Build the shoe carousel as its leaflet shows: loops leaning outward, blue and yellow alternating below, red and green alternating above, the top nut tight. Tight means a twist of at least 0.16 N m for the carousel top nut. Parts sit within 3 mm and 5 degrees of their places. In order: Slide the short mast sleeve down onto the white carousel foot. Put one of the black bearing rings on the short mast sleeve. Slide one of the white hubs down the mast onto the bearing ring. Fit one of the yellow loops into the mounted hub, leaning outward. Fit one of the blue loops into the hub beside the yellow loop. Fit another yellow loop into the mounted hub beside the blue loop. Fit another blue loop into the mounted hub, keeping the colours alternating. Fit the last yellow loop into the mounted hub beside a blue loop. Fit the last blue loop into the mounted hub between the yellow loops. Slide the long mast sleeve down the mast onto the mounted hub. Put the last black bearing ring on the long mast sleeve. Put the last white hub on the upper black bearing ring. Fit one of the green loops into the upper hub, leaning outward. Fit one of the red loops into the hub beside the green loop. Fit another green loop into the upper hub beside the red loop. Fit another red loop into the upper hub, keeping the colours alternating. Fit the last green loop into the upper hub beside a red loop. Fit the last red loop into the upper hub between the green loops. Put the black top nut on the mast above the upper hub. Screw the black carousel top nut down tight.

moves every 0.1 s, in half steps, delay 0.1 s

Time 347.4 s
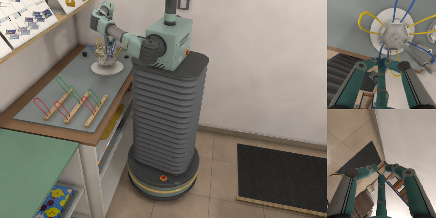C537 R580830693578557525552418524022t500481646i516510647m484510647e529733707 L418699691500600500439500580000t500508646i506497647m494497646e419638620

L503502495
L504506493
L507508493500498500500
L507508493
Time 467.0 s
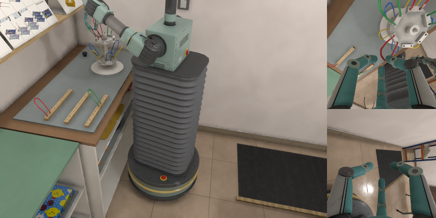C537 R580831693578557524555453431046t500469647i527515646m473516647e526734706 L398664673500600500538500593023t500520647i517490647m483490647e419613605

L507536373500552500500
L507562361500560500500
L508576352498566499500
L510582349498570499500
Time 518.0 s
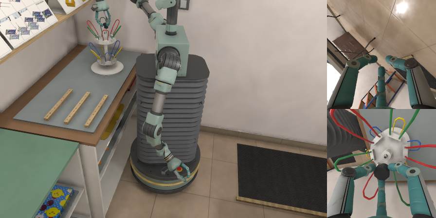C537 R410673709520597484446525581035t500476646i522513646m478513646e461632746 L553849529566557451460582540024t500520646i517490647m483490646e499752534

R487522461
R489528469497500498500
R497530483
R500526493
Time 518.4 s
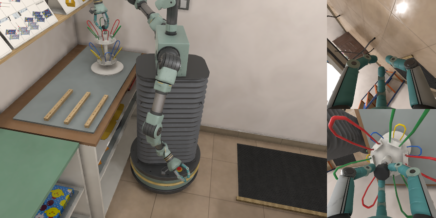C537 R408676704522596483446527580035t500476646i522513646m478513646e458634745 L553849529566557451460582540024t500520646i517490647m483490646e499752534

R503518499
hold
hold
Rt500509497i486493495m512492495
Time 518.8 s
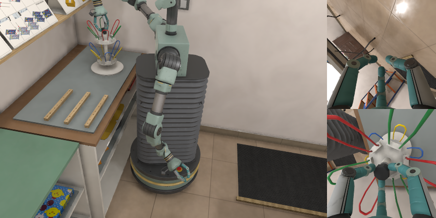C537 R408679704522596482446527580035t500476646i523513646m478513646e457636745 L553849529566557451460582540024t500520646i517490647m483490646e499752534

Rt500511496i485492493m514492494
hold
R504500498500504500500
R503500499500524500500t500510496m513492494
R504498501500546500500
R504498501500564500500
R504498501500570500500i486493494m512492495
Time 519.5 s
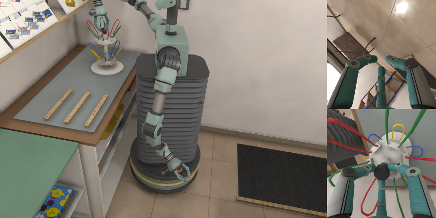C537 R408679704520596480454527584035t500476646i523513646m478513646e458637747 L553849529566557451460582540024t500520646i517490647m483490646e499752534

R504498501500554500500
R504498501500534500500
hold
hold
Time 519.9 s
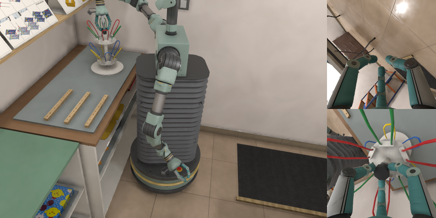C537 R408679704513596475482527595035t500476646i523512646m478513646e461641750 L553849529566557451460582540024t500520646i517490647m483490646e499752534

hold
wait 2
R503498499500498500500t500505499i492497498m506496498
R503498499503492502500t500501500i499500500m501500500
R502496497513470509500t500499500i501501500m499501500
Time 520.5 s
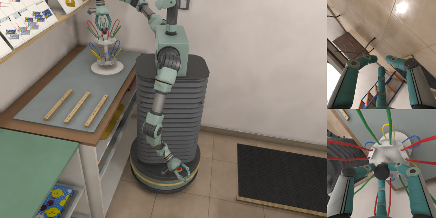C537 R408679704513596475483527595036t500475646i524513647m478513646e461641750 L553849529566557451460582540024t500520646i517490647m483490646e499752534

R503496495526448519500t500497500i502501500m498501500
R504494493534428529500t500496500i503502500m497502500
R506492494536424533500t500494500i505502500m495503500
R506492494526440526500t500495500i503502500
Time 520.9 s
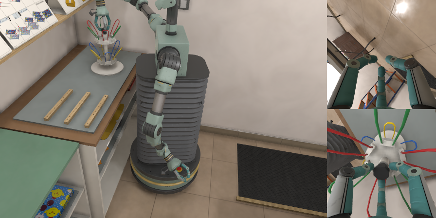C537 R408679704508599490457513589042t500471647i526515647m476515646e460638748 L553849529566556451460582540024t500520646i517490647m483490646e499752534

R505494496516464515500
hold
Rm499500500
hold
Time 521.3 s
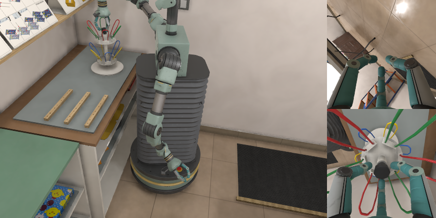C537 R408679704500600500439500579050t500467647i528516647m472517646e461635748 L553849529566557451460582540024t500520646i517490647m483490646e499752534

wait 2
R503496499500502500500t500505500i495498500m503498500
R503496499500504500500
R503498499500506500500t500505500i495498500m503498500
R503498499500506500500t500505500i495497500m503498500
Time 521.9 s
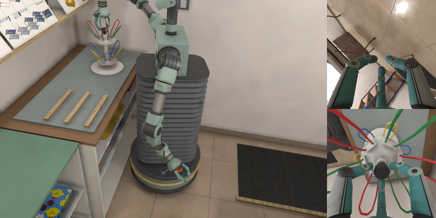C537 R408679704500600500440500580042t500471647i525514647m474515646e461635748 L553849529566557451460582540024t500520646i517490647m483490646e499752534

R503498499500506500500t500505500i496497500m503498500
R503498499500514500500t500505500i500499500m503498501
R503498499500548500500t500499500m503498501
R503498499500588500500m504498500
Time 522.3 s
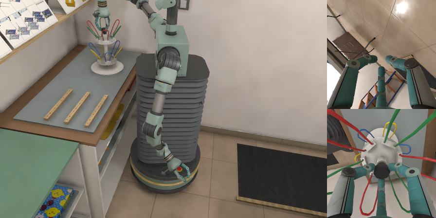C537 R408679704500600500444500583037t500475647i523513647m477513647e461635748 L553849529566557451460582540024t500520646i517490647m483490646e499752534

R500498500500620500500m505497499
R501498498500638500500t500507498i493497498m504497498
R501498498502644501500t500511497i489495496m509494496
R502498497502646501500t500512496i488494495m511492494
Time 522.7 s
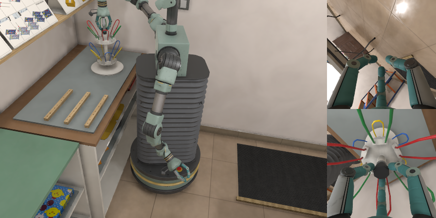C537 R408679704500600500500500600035t500474647i522512647m479514647e460637748 L553849529566556451460582540024t500520646i517490647m483490646e499752534

R503498499502646501500t500510497i490494496m510492495
R503496499500646500500t500509497
R503496499500648500500
R503498499500648500500t500510496i489493495m511491495
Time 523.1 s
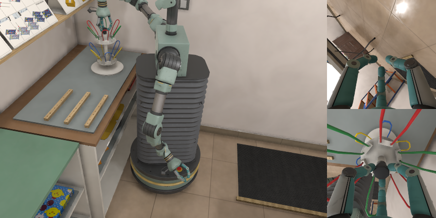C537 R408679704500600500570500572034t500475647i522512647m480514647e459639748 L553849529566557451460582540024t500520646i517490647m483490646e499752534

R503498499500648500500t500511496i488493495m512490494
R503498499500646500500t500512495i486492494m513490493
R503498499500646500500
R503498499500646500500i487492494
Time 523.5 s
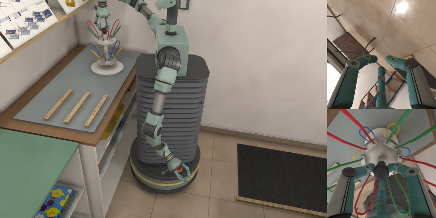C537 R408679704500600500599500512034t500475647i521512646m480514647e458641749 L553849529566557451460582540024t500520646i517490647m483490646e499752534

R503496499500646500500
R503496499500648500500
R503496499500648500500
R503498499500648500500
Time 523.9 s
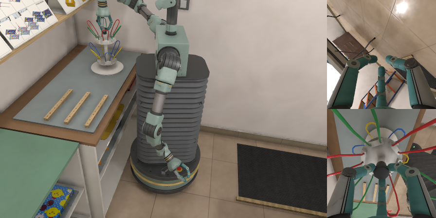C537 R408679704500600500580500439033t500475647i521512646m480514646e457644749 L553849529566557451460582540024t500520646i517490647m483490646e499752534

R503498499500646500500
R503498499500646500500e492504495
R503498499500646500500
R503496499500648500500e496496495
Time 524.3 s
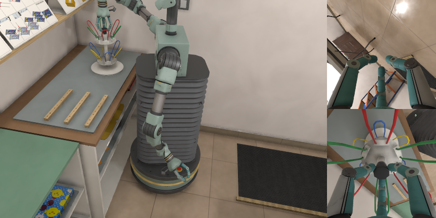C537 R408679704500600500514500401033t500475647i521512646m480514646e455647749 L553849529566557451460582540024t500520646i517490647m483490646e499752534

R503496499500648500500
R503496499500648500500e497500498
R503498499500646500500
R503498499500640500500
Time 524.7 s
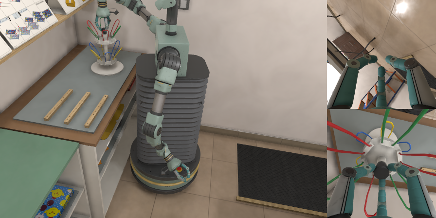C537 R408679704500600500433500425033t500475647i521512646m480514646e455647748 L553849529566556451460582540024t500520646i517490647m483490646e499752534

R503498499500604500500
hold
hold
hold
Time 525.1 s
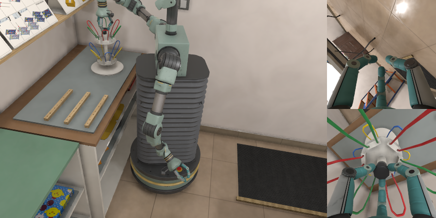C537 R408679704500600500405500469033t500475647i521512646m480514646e454649748 L553849529566557451460582540024t500520646i517490647m483490646e499752534

hold
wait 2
Rt500506498i493496497m506494497
R503496499500490500500t500501500i499500500m501500500
R503496499500454500500t500498500i501501500m499501500
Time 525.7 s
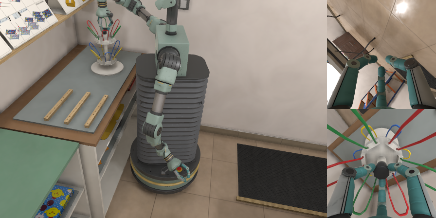C537 R408679704500600500404500471034t500475647i521513646m480514646e454649748 L553849529566557451460582540024t500520646i517490647m483490646e499752534

R503496499500412500500t500497500i502501500m498501500
R503498499500378500500t500496500i503501500m497502500
R503496499499362502500t500496500i504501500m496502500
R503498499500356500500m496501500
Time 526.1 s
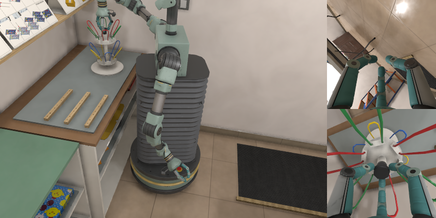C537 R408679704500600500420500441040t500472647i524514647m477515647e455647748 L553849529566557451460582540024t500520646i517490647m483490646e499752534

R503496499500352500500
R501496498500352500500m499499500
R501496498500352500500
R501496498500352500500
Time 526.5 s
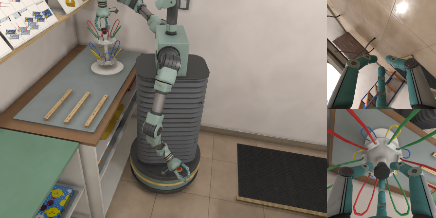C537 R408679704500600500493500400046t500469647i527515647m473516647e457643749 L553849529566557451460582540024t500520646i517490647m483490646e499752534

R503498499500352500500
R503498499500352500500
R503498499500352500500
R504496498500352500500
